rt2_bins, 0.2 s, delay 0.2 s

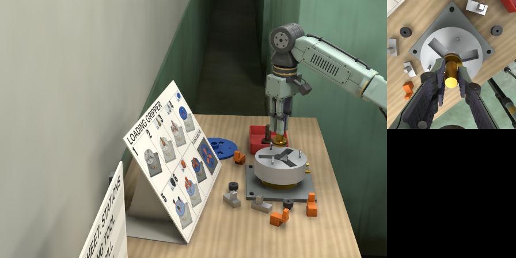R 602 275 1042, 1 1 -100, -46 -89 -1, 18. Base. Camera 290 1679 1656, 34 -85 -40, -93 -38 0

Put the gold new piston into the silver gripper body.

0 127 128 123 128 128 128 235 128 128 128
